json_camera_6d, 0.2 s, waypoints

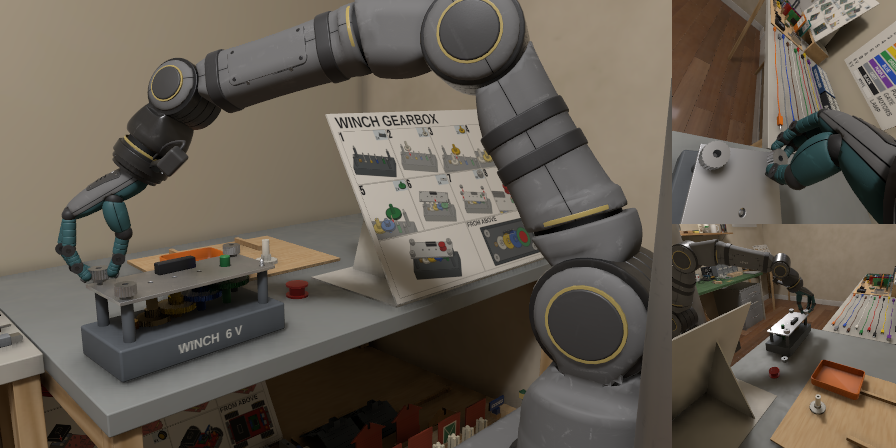R -263 50 678, 2 98 21, -99 5 -13, 15, tips 12 27 104, 21 53 105, 5 55 104. Base. Camera 290, -1 -98 -20
{"arm": {"position": [-0.263, 0.050, 0.678], "rotation": [0.136, 0.208, -0.969, -0.991, 0.049, -0.128], "gripper": 0.015, "thumb": [0.012, 0.027, 0.104], "index": [0.021, 0.053, 0.105], "middle": [0.005, 0.055, 0.104]}, "base": [0.000, 0.000, 0.000]}

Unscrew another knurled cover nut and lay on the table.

{"arm": {"position": [-0.264, 0.049, 0.678], "rotation": [0.549, 0.169, -0.819, -0.836, 0.122, -0.535], "gripper": 0.000, "thumb": [0.013, 0.041, 0.099], "index": [0.019, 0.046, 0.103], "middle": [0.005, 0.050, 0.103]}, "base": [0.000, 0.000, 0.000]}
